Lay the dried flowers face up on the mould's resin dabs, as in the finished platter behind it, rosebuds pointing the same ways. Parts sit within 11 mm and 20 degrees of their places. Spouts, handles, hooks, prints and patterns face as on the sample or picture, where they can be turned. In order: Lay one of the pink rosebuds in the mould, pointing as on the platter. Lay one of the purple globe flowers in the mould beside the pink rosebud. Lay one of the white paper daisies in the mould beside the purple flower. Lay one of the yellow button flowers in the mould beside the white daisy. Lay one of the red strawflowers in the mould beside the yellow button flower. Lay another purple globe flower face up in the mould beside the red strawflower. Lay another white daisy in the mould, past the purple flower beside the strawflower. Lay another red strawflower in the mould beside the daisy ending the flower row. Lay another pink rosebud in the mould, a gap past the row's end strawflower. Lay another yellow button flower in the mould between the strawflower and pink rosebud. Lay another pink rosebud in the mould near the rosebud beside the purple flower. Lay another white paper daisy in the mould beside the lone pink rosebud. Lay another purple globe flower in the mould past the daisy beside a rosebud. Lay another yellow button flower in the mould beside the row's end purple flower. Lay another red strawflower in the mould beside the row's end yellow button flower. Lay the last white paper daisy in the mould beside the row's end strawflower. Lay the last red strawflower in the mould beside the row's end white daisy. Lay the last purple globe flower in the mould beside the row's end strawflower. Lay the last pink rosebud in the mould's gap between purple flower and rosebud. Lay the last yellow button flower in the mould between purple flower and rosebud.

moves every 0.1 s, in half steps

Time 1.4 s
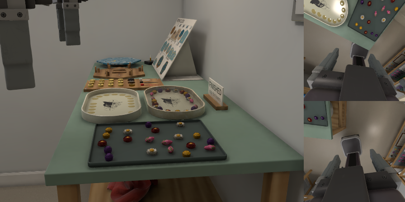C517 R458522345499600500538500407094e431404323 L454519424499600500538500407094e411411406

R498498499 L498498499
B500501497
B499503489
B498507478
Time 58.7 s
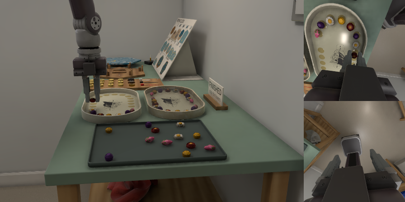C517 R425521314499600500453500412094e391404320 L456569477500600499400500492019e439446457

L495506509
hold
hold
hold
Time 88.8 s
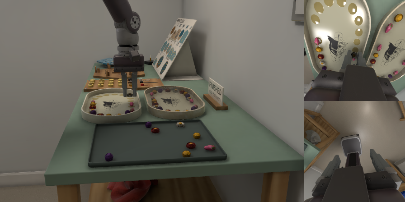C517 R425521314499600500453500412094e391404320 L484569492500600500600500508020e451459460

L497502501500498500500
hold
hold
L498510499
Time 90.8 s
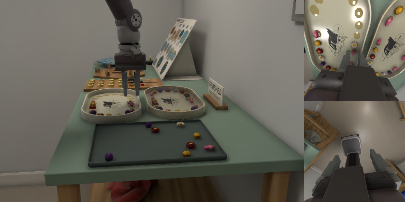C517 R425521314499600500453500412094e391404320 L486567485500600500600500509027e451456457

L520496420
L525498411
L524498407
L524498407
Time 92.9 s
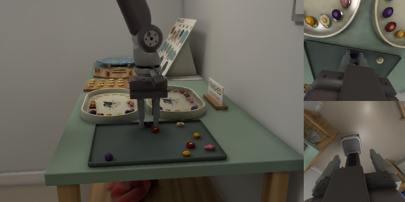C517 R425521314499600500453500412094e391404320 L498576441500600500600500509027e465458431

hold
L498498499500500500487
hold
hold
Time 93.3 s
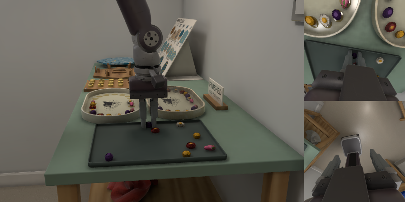C517 R425521314499600500453500412094e391404320 L498576441500600500600500509017e465458431

hold
L496498499
hold
hold
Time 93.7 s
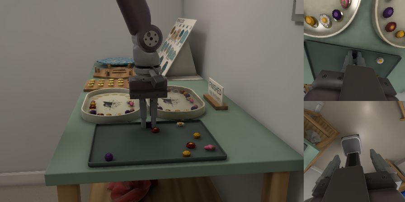C517 R425521314499600500453500412094e391404320 L498576441500600500600500509015e465458431

hold
L498482499
L497464501
L494456513
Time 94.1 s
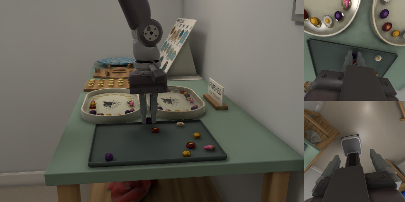C517 R425521314499600500453500412094e391404320 L498572442500600500600500508015e464455430

L489460528
L485472552
L480484573
L477492591
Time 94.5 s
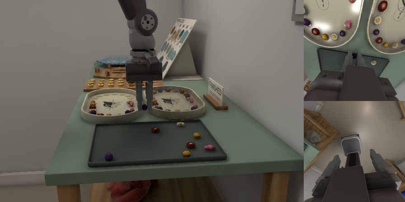C517 R425521314499600500453500412094e391404320 L495567454500600500600500509015e461451437

L473494603
L470498606
L470498606
L470498606
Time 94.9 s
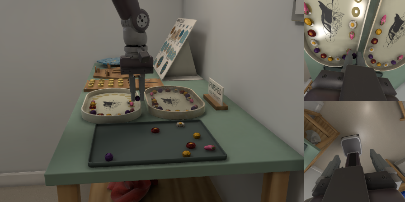C517 R425521314499600500453500412094e391404320 L490567476500600499600500509015e456453449

L472498606
L472500600
L476502587
L480506567
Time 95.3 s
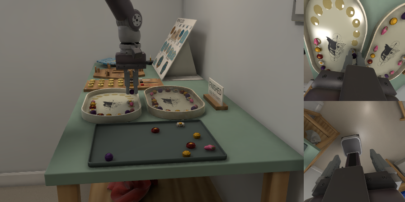C517 R425521314499600500453500412094e391404320 L485567495500600499600500509015e451459461

L486510544
L493510523
L497506510
L497500501502500501500
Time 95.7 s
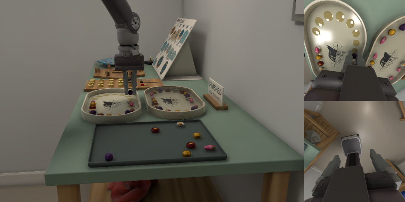C517 R425521314499600500453500412094e391404320 L483569500500600500600500509015e450463464

hold
L499498497
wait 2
L498498499
L498504499
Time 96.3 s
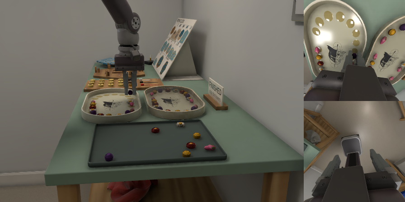C517 R425521314499600500453500412094e391404320 L484570500500600500600500509015e450463464

L498518499
L500526500
L500522500
L499514497
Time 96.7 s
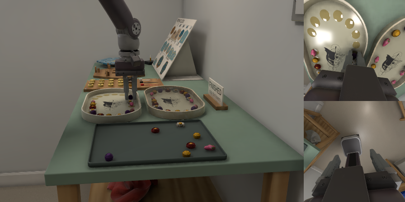C517 R425521314499600500453500412094e391404320 L484574500500600500600500509015e450467464

L499506497
L498500499500500500506
hold
hold
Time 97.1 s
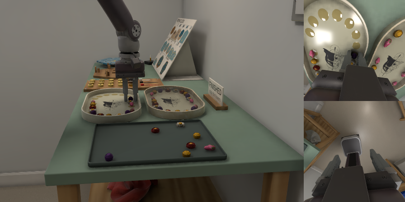C517 R425521314499600500453500412094e391404320 L484575500499600500600501509021e450468464

hold
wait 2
L499478497
L499458496
L504454487
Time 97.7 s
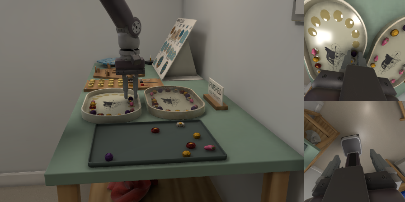C517 R425521314499600500453500412094e391404320 L484571500500600500600500509021e450464464

L511466472500500500507
L527478450
L539488431
L548494411
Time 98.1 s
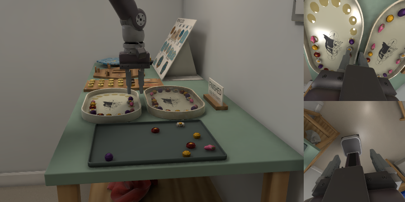C517 R425521314499600500453500412094e391404320 L489567491500600500600500509028e453458458

L554498400
L554496398
L554498398
L557498397
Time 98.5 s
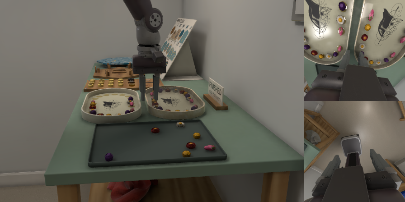C517 R425521314499600500453500412094e391404320 L501566469499600501600501509028e461457446

L555498396
L555498396
L557498397
L557498397
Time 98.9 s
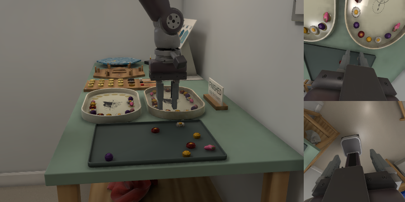C517 R425521314499600500453500412094e391404320 L513567448499600501600501509028e468458433

L556498398
L550500405
L544504418
L533512437
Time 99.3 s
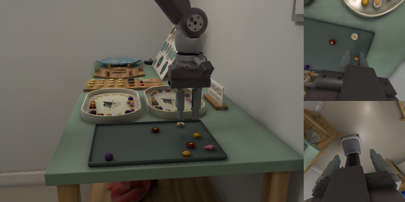C517 R425521314499600500453500412094e391404320 L524567429499600501600501509028e473463421

L523520455
L512518477499502497500
L503510490
hold
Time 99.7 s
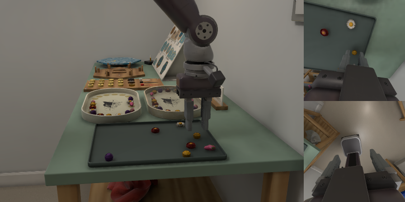C517 R425521314499600500453500412094e391404320 L527571422500600501600500508028e475468417

L498498499
hold
hold
L498510499
L498522499
